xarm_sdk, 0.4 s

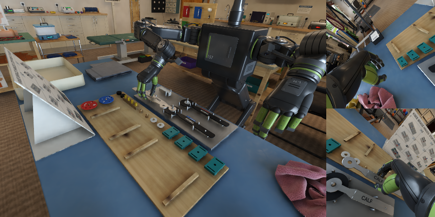R 501 -77 79, 4 -1 -100, 100 0 4, 22, tips 14 27 124, 24 64 125, 6 65 125, -10 43 56, -22 42 51. L 479 392 181, 0 1 -100, -100 -1 0, 24, tips 15 -27 125, 24 -67 125, 6 -67 125, -10 -40 66, -21 -39 60. Base. Camera 890 456 440, -57 -62 -55, -76 65 4
right.set_servo_cartesian([500.7, -76.7, 78.9, 177.7, 0.3, 90.2])
right.set_gripper_position(194)
right.move_thumb(14.4, 27.5, 124.1)
right.move_index(23.8, 64.1, 125.2)
right.move_middle(6.2, 64.7, 125.0)
right.move_ring(-10.0, 43.1, 55.8)
right.move_little(-21.8, 41.6, 51.0)
left.set_servo_cartesian([478.8, 391.8, 180.6, 180.0, 0.4, -89.6])
left.set_gripper_position(214)
left.move_thumb(15.0, -27.4, 124.7)
left.move_index(23.6, -66.7, 125.4)
left.move_middle(6.0, -66.6, 125.4)
left.move_ring(-9.8, -40.2, 66.1)
left.move_little(-21.2, -39.1, 59.7)
base.move(0.0, 0.0, 0.0)

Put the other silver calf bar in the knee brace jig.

right.set_servo_cartesian([405.4, -80.0, 77.7, 178.3, 0.3, 90.1])
right.set_gripper_position(66)
right.move_thumb(15.9, 36.9, 122.0)
right.move_index(23.2, 59.2, 124.5)
right.move_middle(5.7, 61.3, 123.4)
right.move_ring(-10.1, 43.3, 55.7)
right.move_little(-21.4, 41.6, 50.9)
left.set_servo_cartesian([478.7, 391.7, 180.7, 180.0, 0.4, -89.6])
left.set_gripper_position(215)
left.move_thumb(15.1, -26.7, 124.4)
left.move_index(23.8, -66.5, 124.6)
left.move_middle(6.0, -66.9, 124.9)
left.move_ring(-9.9, -39.5, 66.0)
left.move_little(-20.6, -39.1, 59.3)
base.move(-0.1, 0.0, 0.0)
